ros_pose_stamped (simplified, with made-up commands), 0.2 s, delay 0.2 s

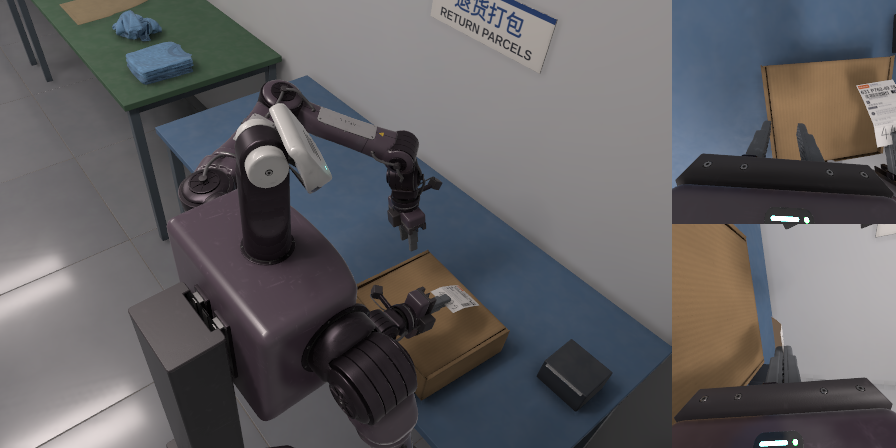R 496 -39 1001, 97 -5 -23, 23 -1 97, 0. L 557 147 1012, 11 -15 -98, -27 -96 11, 36. Base. Camera -237 -498 2042, 46 55 -70, 78 -62 4
right_pose: {position: {x: 0.4959, y: -0.0389, z: 1.0011}, orientation: {x: 0.568, y: 0.540, z: 0.429, w: 0.449}}
right_gripper: {position: 0.0003}
left_pose: {position: {x: 0.5569, y: 0.1466, z: 1.0115}, orientation: {x: 0.987, y: -0.134, z: 0.063, w: 0.065}}
left_gripper: {position: 0.0365}
base: {forward: 0.0000, left: 0.0000, turn_left: 0.000}

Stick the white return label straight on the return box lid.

right_pose: {position: {x: 0.4681, y: 0.0037, z: 0.9939}, orientation: {x: 0.569, y: 0.531, z: 0.427, w: 0.460}}
right_gripper: {position: 0.0034}
left_pose: {position: {x: 0.5685, y: 0.1351, z: 1.0042}, orientation: {x: 0.995, y: -0.058, z: 0.050, w: 0.070}}
left_gripper: {position: 0.0335}
base: {forward: -0.0001, left: 0.0000, turn_left: 0.000}
